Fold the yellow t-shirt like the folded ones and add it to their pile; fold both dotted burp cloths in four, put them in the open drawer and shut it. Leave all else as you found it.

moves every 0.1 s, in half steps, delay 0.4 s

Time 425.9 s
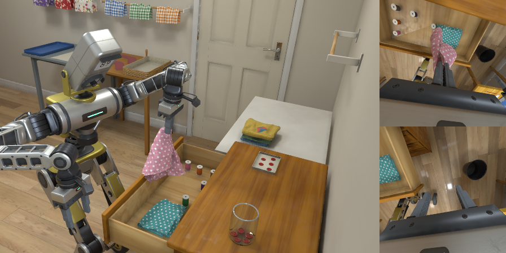C528 R427677433509600496458500409062e350629441 L489641508491600504459500409003e497606575

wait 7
R500498500
R500490500e498492500 L500490500e500490500
R500476500e498476500 L500476500e500476500
R500462500e498462500 L500460500e500462500
R500450500e500454500 L500450500e498454498
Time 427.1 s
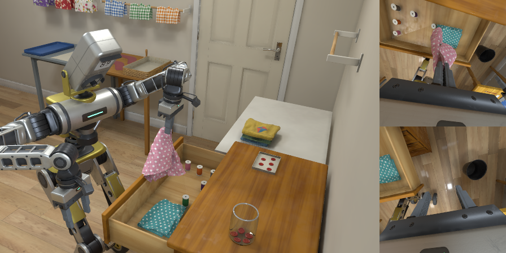C528 R426677433509600496458500409062e350629441 L489641508491600504459500409003e497606575

R500448500e500454500 L500448500e498452498
R500450500e500454500 L498450500e498454498
R500456500e500458500 L500454500e500456500
R500458500e498456500 L500458500e500456500
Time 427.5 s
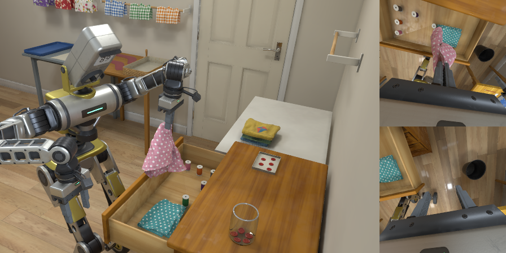C528 R427669433509599496458500409062e350622441 L489633508491600504459500409003e496598575

R500460500e498458500 L500460500e500458500
R500466500e498462500 L500466500e502462502
R500480500e498472500 L500480500e505472503
hold
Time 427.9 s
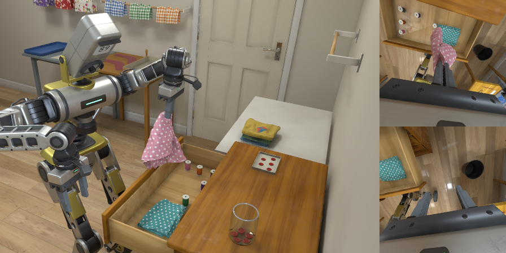C528 R426658433509600496458500409062e350613441 L489622508491600504459500409003e496589575

hold
hold
hold
hold
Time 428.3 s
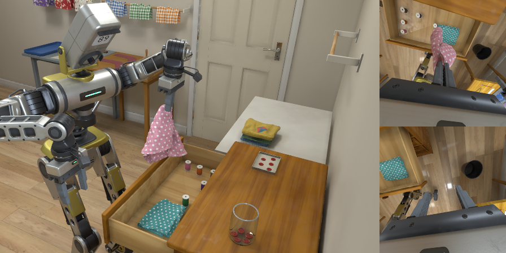C528 R426655433509599496458500409062e350607441 L489619508491600504459500409003e497583575

hold
hold
hold
R501500504500502498500 L502500500500492500500
R501502506 L504500499500484500500
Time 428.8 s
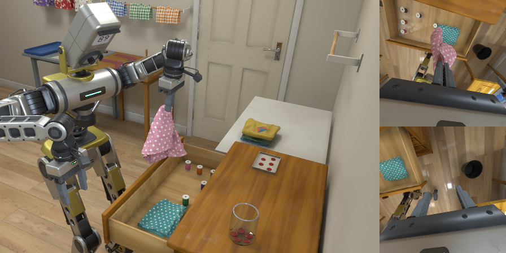C528 R426655433509599496458500409062e350607441 L489618508491600504459500409003e497583575

R502502510497504497500 L506498499502474498500
R505504513497506497500 L505498497501468496500
R506502517497506497500 L505500495499466496500
R504502518497506497500 L505500497500464498500
R504502518497506495500 L506498499502464498500
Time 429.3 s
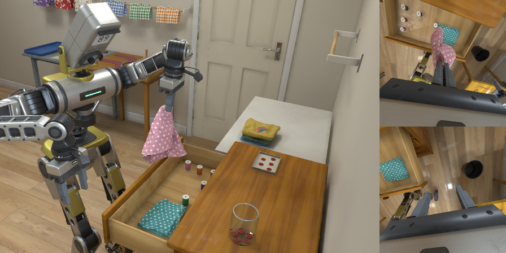C528 R427655434510599495457500410062e349607441 L490618508491600503469500405003e496583575

R506504517497504495500 L505498497501464496500
R506504517497504497500 L505500495499466496500
R506504519497506497500 L505500495500466498500e492488502
R509504521497506497500 L507500496502464498500
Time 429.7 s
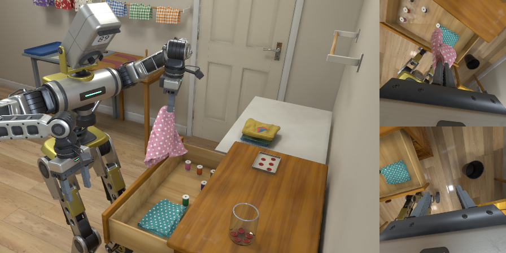C528 R428656437513599492453499412062e349607441 L491618507493600502494501400003e496582576

R509504521497506497503 L505498497501464496500
R508504519497506495500 L505498497499466496500
R507504521497504495500 L507500496499466496500
R507504521497504497500 L507500496500466498500
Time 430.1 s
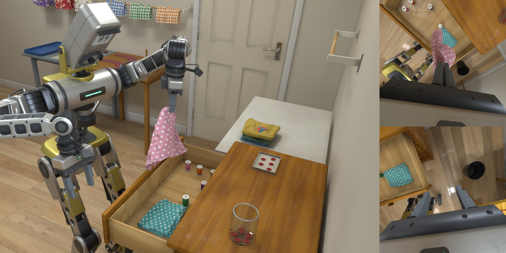C528 R429657442516598489449498414062e349607441 L492618506495600501523502403003e494580576

R509504521497506497500 L505500495502464498500
R511504522497506497500 L505498495501464496500
R509504523497506495500 L507498496499466496500
R511504522497504495500 L507500496500466498500
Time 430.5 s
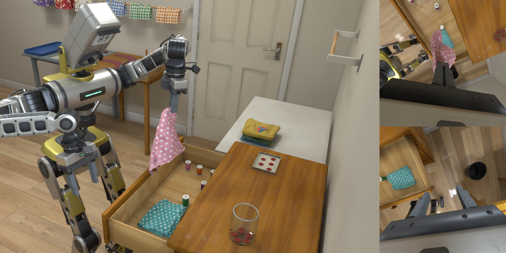C528 R431657446518597486446498416065e350607441 L493618505497600500544501410003e494578576

R511504524496504493500 L505500497500464500500
R513504524494502491500 L505500495500464500500
R511504524494502491500e508490500 L505500495500466500500
R514504526494502491500 L505500493500466500500
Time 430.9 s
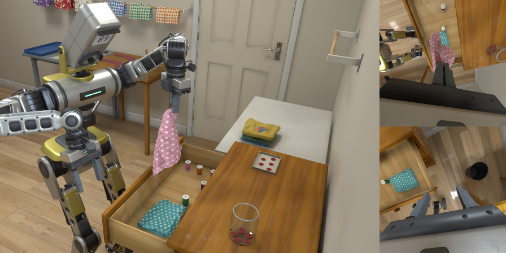C528 R433658450521596483442498418065e352607440 L495618504500600499566500424003e492577575

R514504528494502491503 L505500493500466500500e489490494
R514504528496502491500 L505500493500464500500
R514504528496502491500 L505498493500464500500
R517504529494502491500 L505500493500466500500
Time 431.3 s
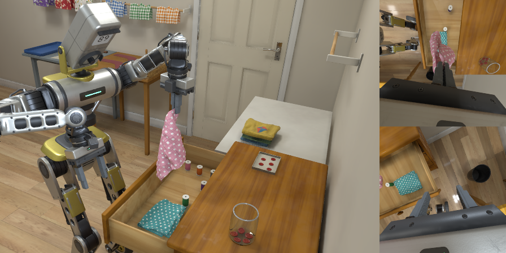C528 R436659456527594478441498419065e354605440 L496618503500600500583500444003e491576574

R517504531494502491500 L505500493500466500500
R515504531494502491500 L505500493500464500500
R515504530494504491500 L504500491500464500500
R517504529494504491500 L504500491500466500500
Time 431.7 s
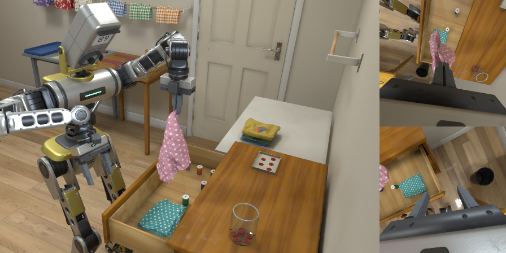C528 R439660462532591474439499420068e359605440 L497618502500600500594500467003e490575573

R517504531494502491500 L504500491500466500500
R518504533494502491500 L505500493500464500500
R518504533494502491503e546488506 L505500493500464498500
R517504531494502491500 L505500493500466498500
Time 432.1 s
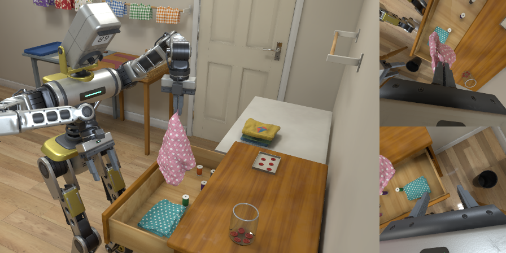C528 R442661468538587469437499422068e366604440 L498618500500600500600500492003e488575571

R515502531494502491500 L503500493500466500500
R517502531494502491500 L502500491500464500500
R519502531494500491500 L504500491500464500500
R519504531492500492500 L505498493498466500500
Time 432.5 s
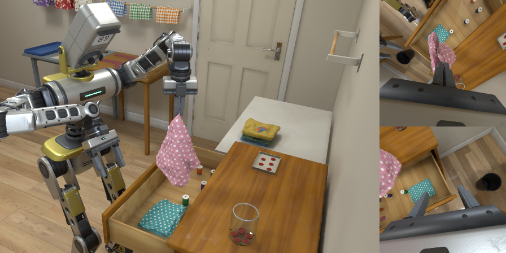C528 R446662475543583464436500423071e376602441 L498618498501600500598499518003e487574569

R519502531492500490500 L505500495498466500500
R521502532492500490500 L505500493500466500500e488494490
R521502532492500492500 L503500493500464500500
R521502530492500492500 L503498493500464500500
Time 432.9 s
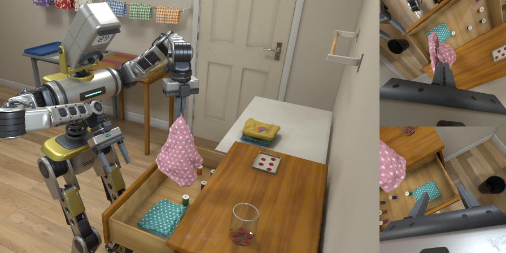C528 R450662482548578460436500423071e387602444 L499618497500600500591500542003e486574567

R523502532493498489500e549498528 L505500495500466500500
R523502532494498491500 L505500493500466500500
R523500532492500492500 L503500493500464500500
R523500532492500490500 L503500493500464500500
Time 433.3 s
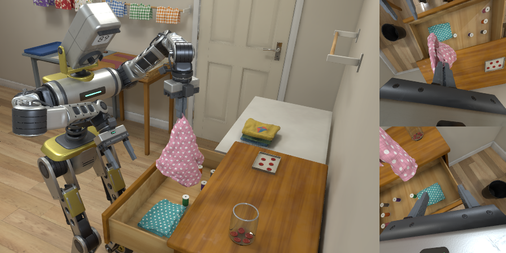C528 R454663488553572455436500424071e400602449 L500618495500600499577500564003e484573565

R523502532492500490500 L505500493500466500500
R523502532492500492500 L505500493500466500500
R525500531492500492500e543486548 L503500493500466500500
R523500530494500491500e538474551 L503500495500468500500
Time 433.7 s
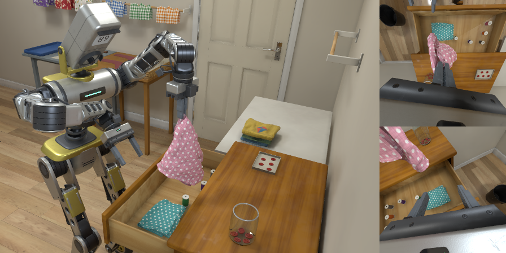C528 R460663495558565452436500423071e410603456 L501618494500600500558500582003e482574563

R520500524494500493500e530482543 L503500495500474500500
R515500519497500495500e521490532 L501500496500480500500
R509500512497500497500e514488526 L501500496500486500500
R506500507 L502498498500492500500
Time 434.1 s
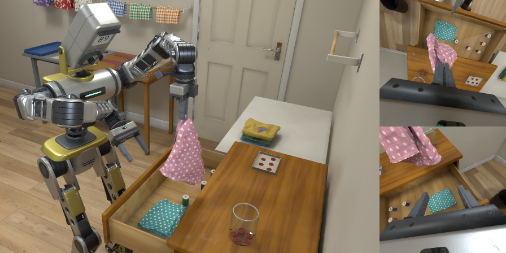C528 R465663502562559448436500423071e420601465 L502618493500600500536500593003e481574561

L500500500
hold
hold
hold
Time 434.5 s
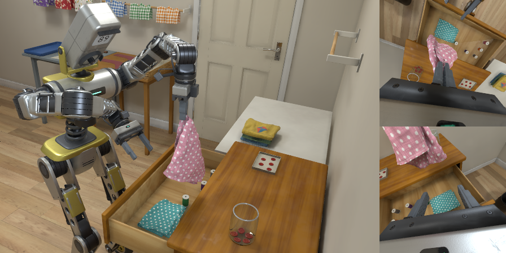C528 R467663505564556447436500423071e423599471 L502618492500600500526500597003e481575560

hold
hold
hold
hold
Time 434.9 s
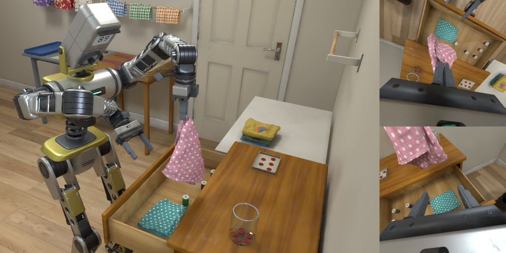C528 R467663505564556447436500423071e423599471 L502618492500600500526500597003e481575560

hold
hold
hold
hold
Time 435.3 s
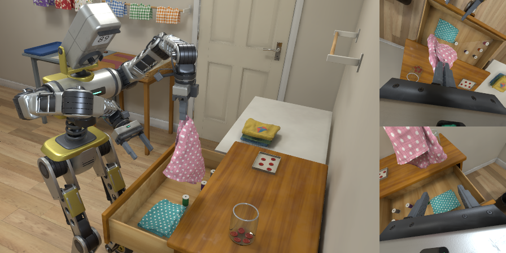C528 R467663505564556447436500423071e423599471 L502618492500600500526500597003e481575560

hold
hold
hold
hold
R498498492500492500497
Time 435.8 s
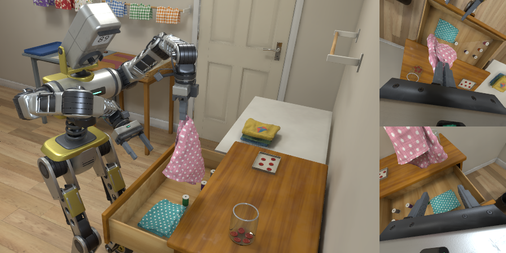C528 R467663505564556447436500423071e423599471 L502618492500600500526500597003e481575560

R498498482500484502500
R500496471500474502500
R501494467501468504495
R501494467501466504500
R499494469501466504497e418480444
R500494471501466504500e415482451
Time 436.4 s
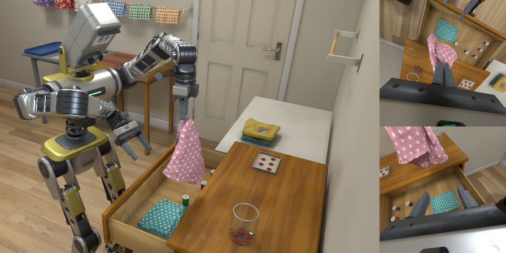C528 R467663501569557454444500417068e417597465 L502618492500600500526500597003e481575560

R502492473501466504497e412488454
R505494474503464503500e411496460
R505494476503464503500e414508464
R506494480502466502500e423520468
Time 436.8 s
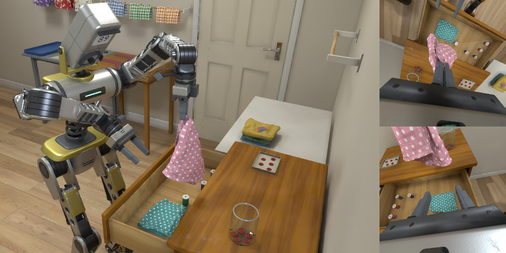C528 R467661495576559473467499406060e400593453 L502618492500600500526500597003e481574560

R507492484502468498495e430528472
R511490485504470489500e435544474
R513488485506474482500e437558473
R513488485507476478500e444564478
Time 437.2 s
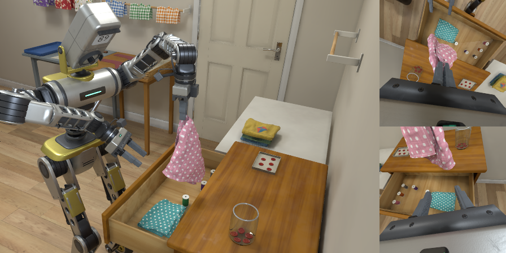C528 R468660489580560496495500400052e382594445 L502618492500600500526500597003e481574560

R513486485507476476495e447562483
R513486485507474474500e455558490
R513486487507474476500e461552492
R513486487507476476500
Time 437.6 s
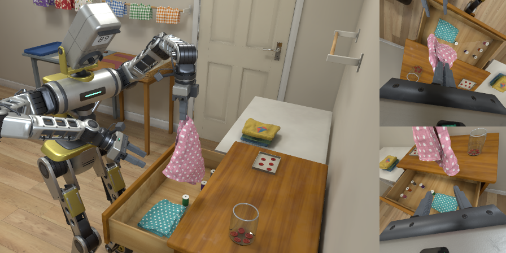C528 R471658486585551512512503401052e369605440 L502618492500600500526500597003e481574560

R514486489507476476496
R514486491507476476500
R514486491507476476500
R513488493507478478500e512516497
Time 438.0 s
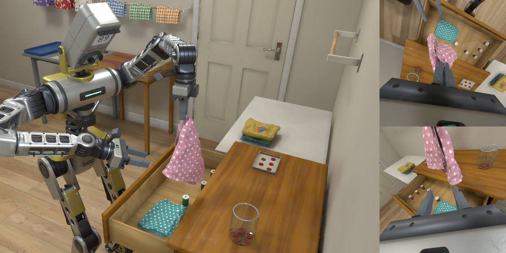C528 R473655483589535530531504405047e361616438 L502618492500600500526500597003e481574560

R511490495506482482497e518506500
R509488496503486487500e516502500
R506494499502490491500e512502499
R504496499
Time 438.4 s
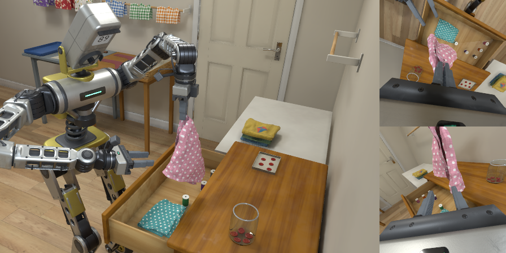C528 R476652481586518547547502412043e362622438 L502618492500600500526500597003e481574560

R502500500502498498500
hold
hold
hold
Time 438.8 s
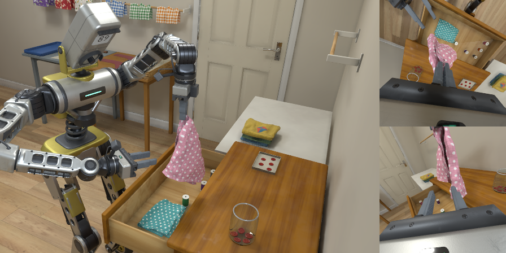C528 R478651481584511554554500416040e364622438 L502618492500600500526500597003e481574560

hold
R500500502
hold
R500500502
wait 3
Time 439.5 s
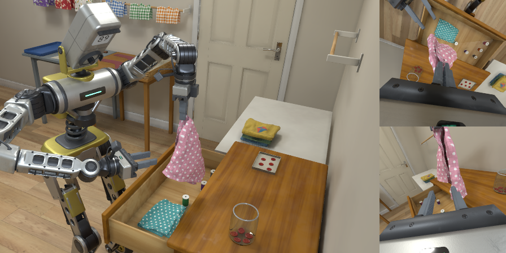C528 R478651481584510554554500416040e365622438 L502618492500600500526500597003e481574560

R505492503
R508486507500502500503e510486498
R512478510e513478501
R517474513500500500504e516474500
R520474514e521476502
R521474514e525478503
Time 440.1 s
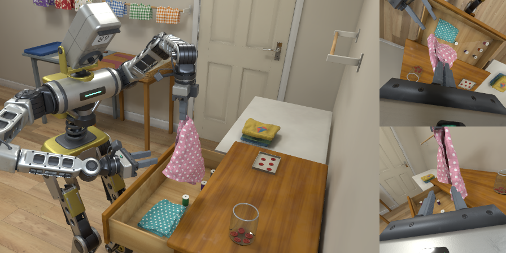C528 R479649482584510554554500416042e366621438 L502618492500600500526500597003e481574560

R521478514e523480503
R521480514e519488502
R522482516
R524480517500502500503
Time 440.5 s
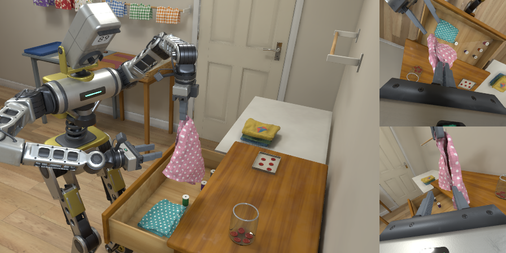C528 R483644484584510554554500416046e370616438 L502618492500600500526500597003e481574560

R526484517
R526488517
R528492516
R529496518
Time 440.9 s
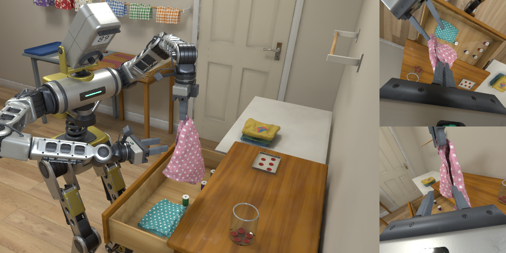C528 R488639488584510553553500415049e375614439 L502618492500600500526500597003e481574560

R529498518
R528500516
R526502515
R521502514
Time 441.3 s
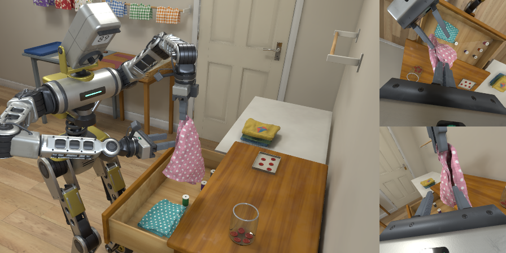C528 R493638492584510553553500415049e381615440 L502618492500600500526500597003e481574560

R515504511
R512502508
hold
R502500502
